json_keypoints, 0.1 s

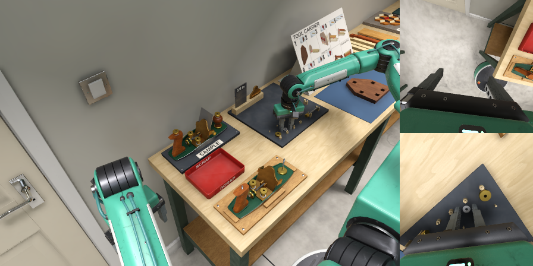R 548 -225 24, 0 0 -100, 56 83 0, 28. L 463 528 260, 0 0 -100, 0 -100 0, 110. Base. Camera 90 627 894, 56 -46 -69, -69 -72 -9
{"right": {"points": [548.7, -225.1, 144.0, 535.0, -244.6, 24.0, 561.8, -205.0, 24.0]}, "left": {"points": [463.1, 528.1, 379.6, 463.0, 463.0, 259.7, 462.9, 593.0, 259.5]}, "base": [0.0, 0.0, 0.000]}

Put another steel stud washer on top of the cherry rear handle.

{"right": {"points": [547.9, -225.5, 143.4, 542.7, -233.0, 23.3, 553.9, -216.4, 23.4]}, "left": {"points": [463.2, 527.7, 379.6, 463.2, 462.7, 259.6, 463.0, 592.7, 259.6]}, "base": [-0.1, 0.1, 0.000]}
